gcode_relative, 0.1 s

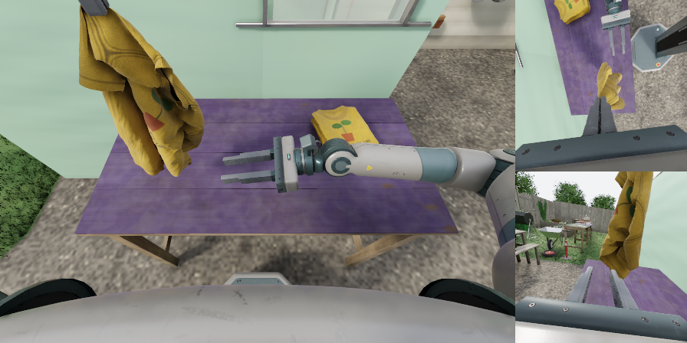R 413 73 196, 0 98 -21, 100 0 0, 41. L 471 218 524, 17 0 -98, -98 0 -17, 2. Base. Head 0 58. Camera 124 0 652, 53 0 -85, 0 -100 0

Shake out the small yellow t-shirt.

T2 G91 G1 X0.0 Y0.0 Z0.0 A0.0 B0.0 C0.0 S0.0
